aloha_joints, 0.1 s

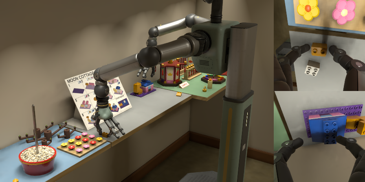R joints 98 29 -111 84 -67 13 58, 594 -143 888, 0 14 -99, 2 99 14, 65, tips 0 -42 140, 23 100 131, 0 41 141, -23 101 131. L joints 100 86 -125 84 -69 3 -90, 359 630 801, -6 0 -100, 100 2 -6, 38, tips 0 29 145, 23 -101 131, 0 -27 146, -23 -102 129. Torso joints 723. Base. Camera -742 1928 1603, 54 -78 -32, -82 -57 0
[1.748, 1.507, -2.179, 1.475, -1.199, 0.046, -1.575, 0.30, 0.000, 0.029, 0.145, 0.023, -0.101, 0.131, 0.000, -0.027, 0.146, -0.023, -0.102, 0.129, 1.707, 0.502, -1.933, 1.470, -1.164, 0.225, 1.015, 0.52, 0.000, -0.042, 0.140, 0.023, 0.100, 0.131, 0.000, 0.041, 0.141, -0.023, 0.101, 0.131, 0.723, 0.000, 0.000, 0.000]

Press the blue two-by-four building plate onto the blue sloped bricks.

[1.747, 1.506, -2.179, 1.472, -1.198, 0.047, -1.576, 0.30, 0.000, 0.029, 0.145, 0.023, -0.103, 0.128, 0.000, -0.027, 0.146, -0.023, -0.102, 0.130, 1.704, 0.496, -1.952, 1.463, -1.176, 0.201, 1.008, 0.56, 0.000, -0.044, 0.144, 0.023, 0.101, 0.129, 0.000, 0.044, 0.147, -0.023, 0.103, 0.129, 0.723, 0.000, 0.000, 0.000]
